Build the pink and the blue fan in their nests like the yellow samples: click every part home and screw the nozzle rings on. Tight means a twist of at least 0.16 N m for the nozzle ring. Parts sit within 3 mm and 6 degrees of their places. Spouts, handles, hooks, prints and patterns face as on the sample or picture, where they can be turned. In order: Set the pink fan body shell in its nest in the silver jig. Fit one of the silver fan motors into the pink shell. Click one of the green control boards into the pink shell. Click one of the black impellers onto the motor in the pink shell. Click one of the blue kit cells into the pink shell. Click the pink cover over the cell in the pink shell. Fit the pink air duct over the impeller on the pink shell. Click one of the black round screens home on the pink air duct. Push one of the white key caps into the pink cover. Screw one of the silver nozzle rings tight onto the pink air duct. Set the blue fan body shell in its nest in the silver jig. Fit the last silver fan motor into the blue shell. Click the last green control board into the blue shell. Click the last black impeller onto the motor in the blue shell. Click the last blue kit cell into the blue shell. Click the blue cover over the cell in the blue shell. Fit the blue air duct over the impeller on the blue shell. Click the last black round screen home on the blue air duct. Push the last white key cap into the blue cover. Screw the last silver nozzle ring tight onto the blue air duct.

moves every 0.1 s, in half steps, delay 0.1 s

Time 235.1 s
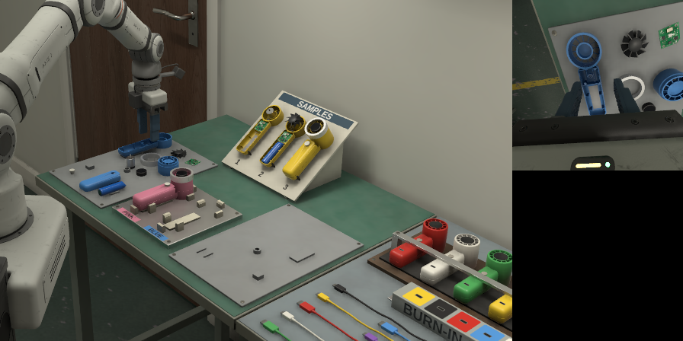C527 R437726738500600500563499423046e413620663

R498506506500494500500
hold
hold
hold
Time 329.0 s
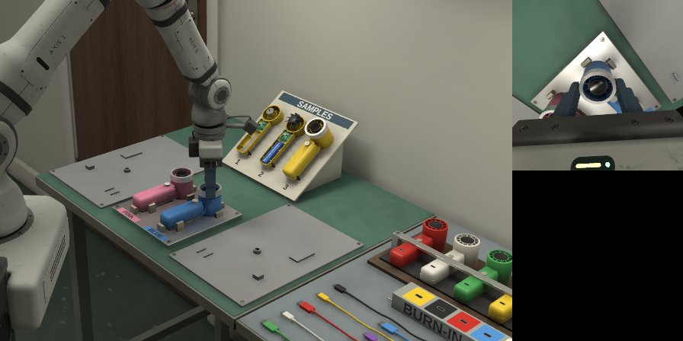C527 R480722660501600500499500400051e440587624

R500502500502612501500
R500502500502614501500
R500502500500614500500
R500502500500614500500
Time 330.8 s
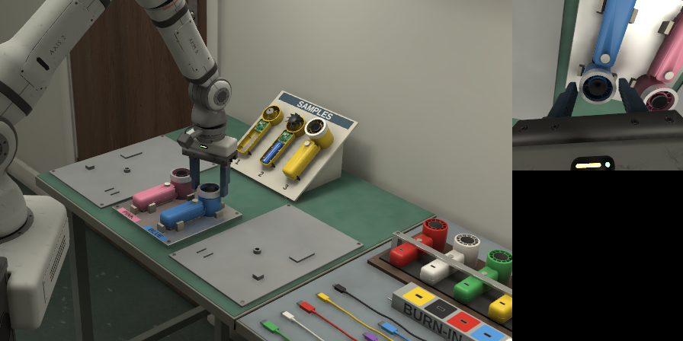C527 R480723660500600500409500541060e441588624

R500500500500398500500
R500500500500390500500
R500500500500390500500
R500500500500390500500
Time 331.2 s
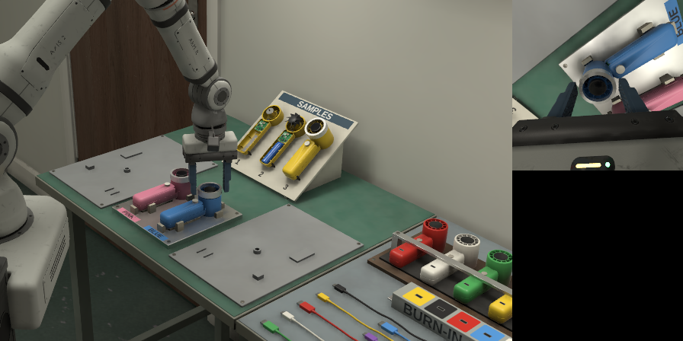C527 R480723660500600500405500468060e441588624

R500500500500390500500
R500500500500390500500
R500498500500390500500
R500498500500390500500
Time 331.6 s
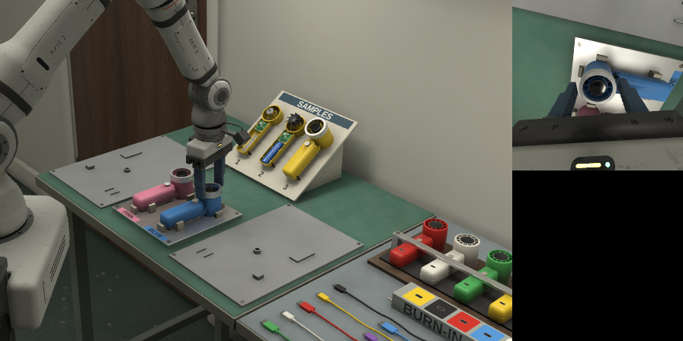C527 R480723660501600500457500410060e441588624

R500500500500390500500
R500500500500390500500
R500500500500390500500
R500500500500388500500
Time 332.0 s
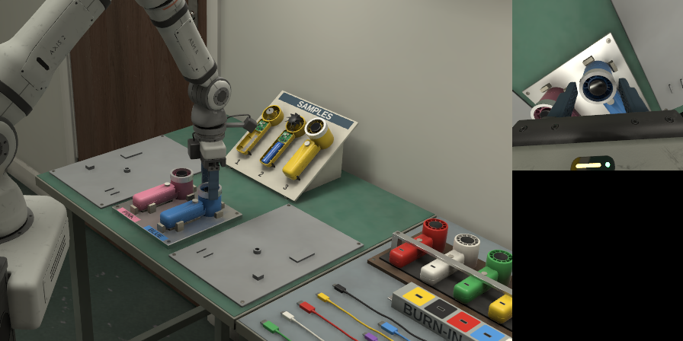C527 R480723660501600500525500403060e440588624

R500500500500388500500
R500500500500390500500
R500498500500390500500
R500500500500390500500
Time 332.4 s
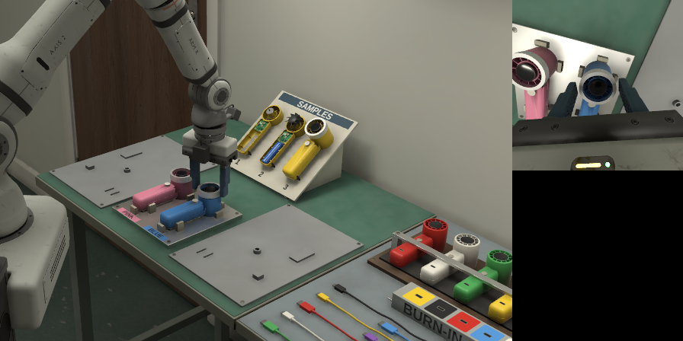C527 R480723660501600500592500461060e441588624

R500500500500390500500
R500500500500390500500
R500498500500390500500
R500500500500390500500
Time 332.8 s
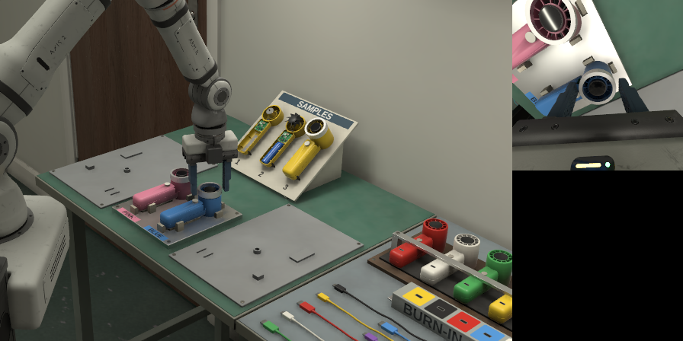C527 R480723660500600500592500539060e441588624

R500500500500392500500
R498500499500404500500
R498498499500424500500
R500500500500456500500
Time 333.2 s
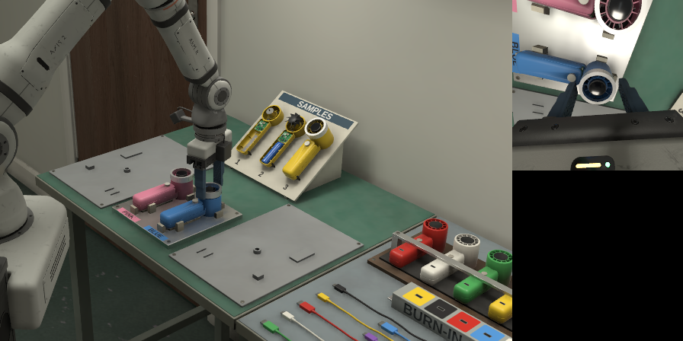C527 R479723660500600500542500591060e441588624

hold
hold
R500498500501500498488
hold
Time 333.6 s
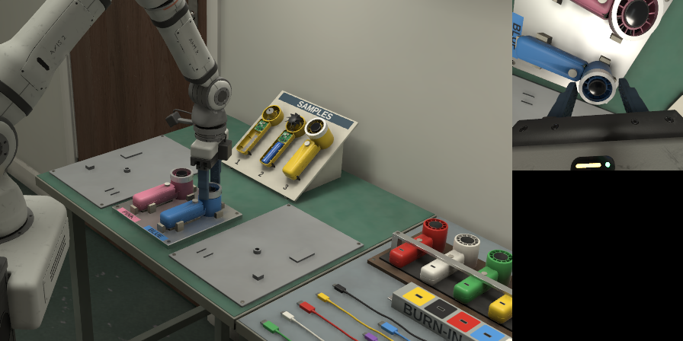C527 R479723660500600500530500595060e441588624

hold
hold
R500500500
R500500500500502500496
hold
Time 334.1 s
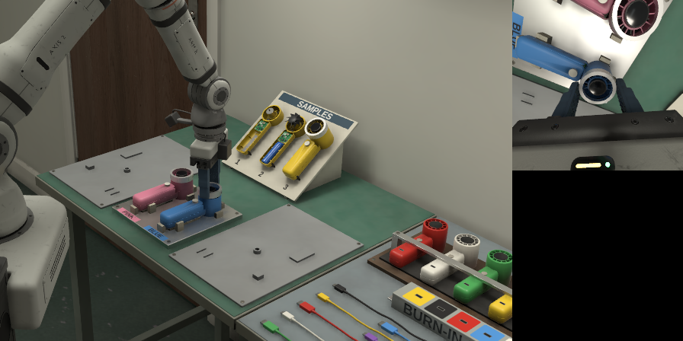C527 R479722660501600500530499595052e440587624

hold
R500500500500528500500
R500500500500560500500
R500500500500586500500
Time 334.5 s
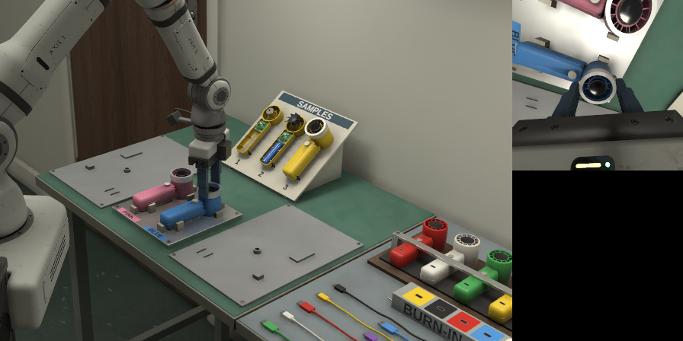C527 R479722660501600500544499590052e440587624

R500500500499600502500
R500500500499608502500
R500500500500610500500
R500502500500610500500
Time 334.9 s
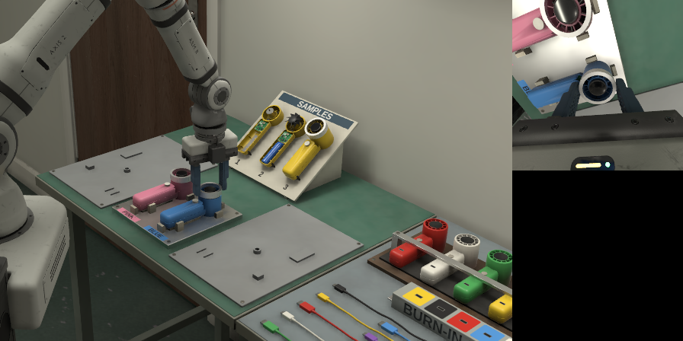C527 R480723660501600500593499538052e441588624

R500500500500610500500
R500500500500610500500
R500500500500610500500
R500500500502610501500
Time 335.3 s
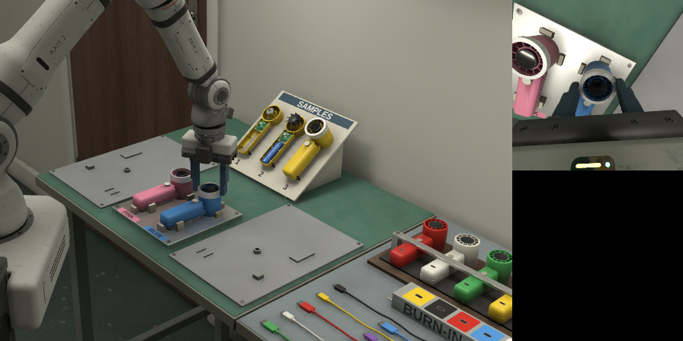C527 R480723660501600500592499460052e440588624

R500500500502608501500
R500500500500608500500
R500502500500610500500
R500502500500610500500
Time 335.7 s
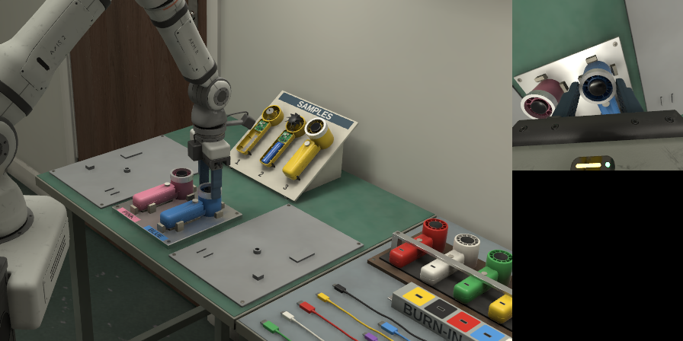C527 R480723660501600500545500411052e441588624

R500500500502610501500
R500500500502610501500
R500500500500610500500
R500502500500610500500
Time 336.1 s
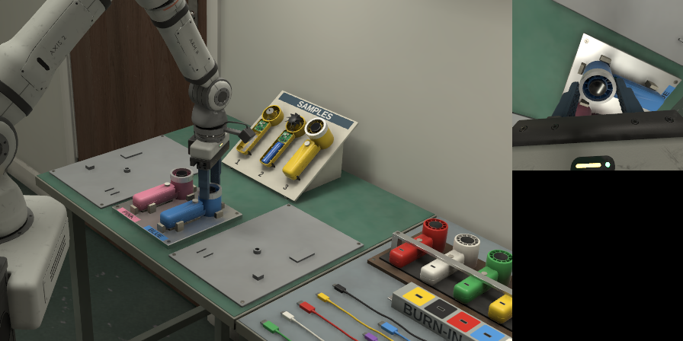C527 R480723660500600500458500409052e441588624

R500502500500610500500
R500500500500610500500
R500500500500608500500
R498500499500596500500
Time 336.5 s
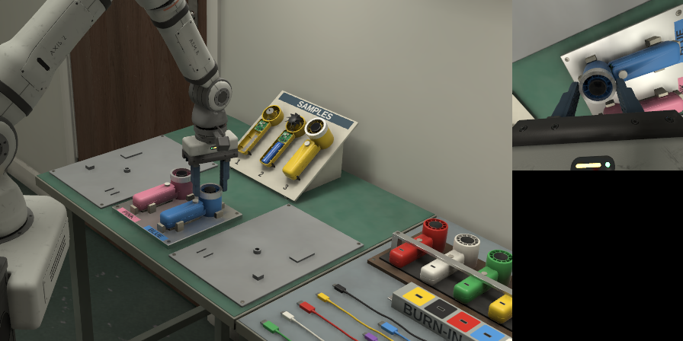C527 R480723660500600500406500467052e441588624

R498500499500576500500
R498500499500546500500
hold
hold
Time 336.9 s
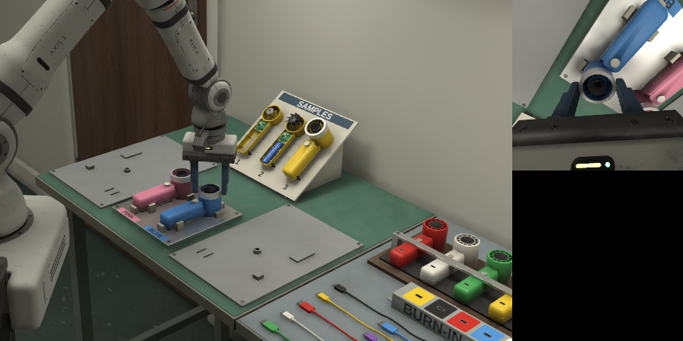C527 R480723660500600500401500510052e441588624

hold
R500500500500500500510
hold
hold
R500500500
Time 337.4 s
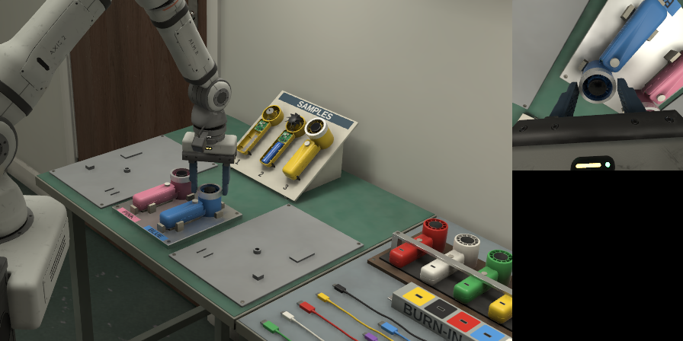C527 R480723660500600500401500512061e441588624

hold
hold
R500484500
R498468499500500500540
R496450499500494500540
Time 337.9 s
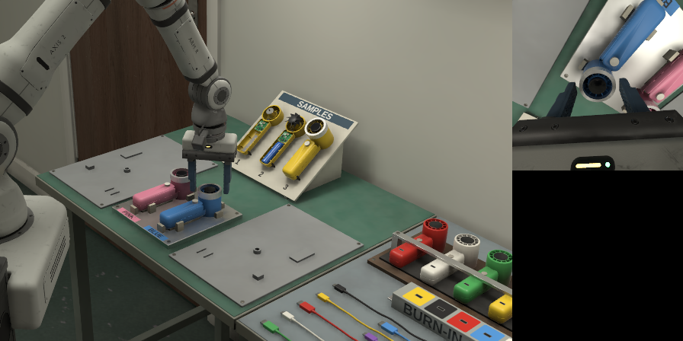C527 R480721660500600500401500512062e440587623

R491438499500482500540
R482428495500460500535
R471424492500438500500
R467430492500426500500
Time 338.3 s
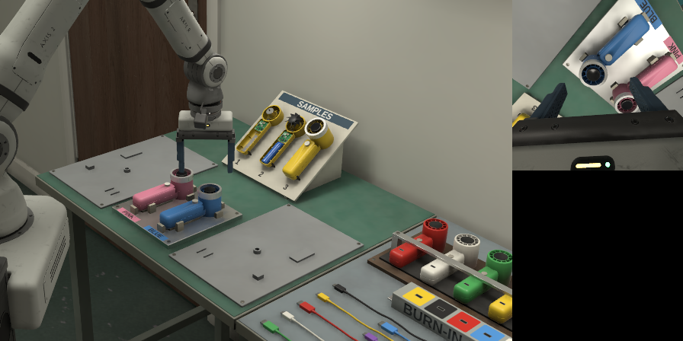C527 R477708659501600501400501491097e434579618

R465442490500422500500
R465454490499422502500
R465460490499424502500
R467466492500430500500
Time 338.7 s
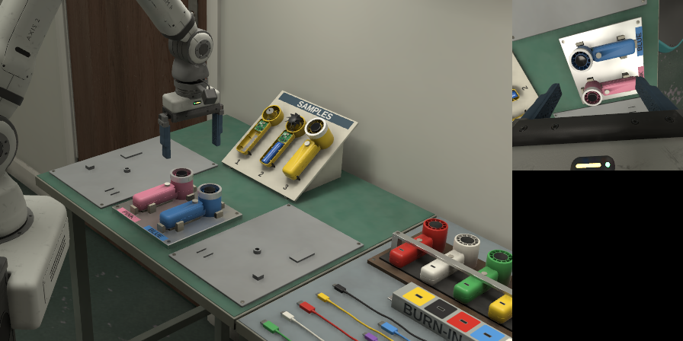C527 R469696657500600500421500439109e425570612

R471472492500438500500
R480480493500454500500
R490488498500472500500
R496496499500488500500
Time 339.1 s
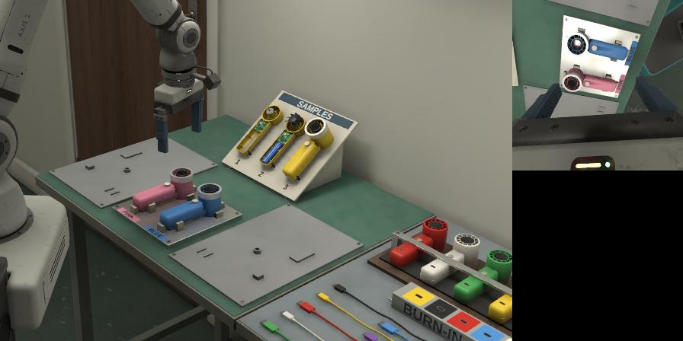C527 R464690655501600501451501413109e419566608

hold
R500500500
hold
hold
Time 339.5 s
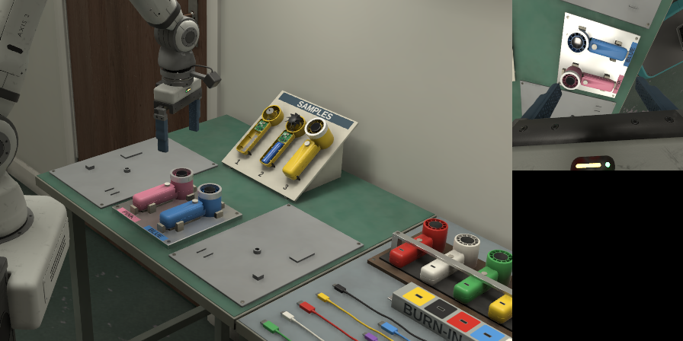C527 R464690655501600501453501412109e418566608

hold
hold
hold
hold
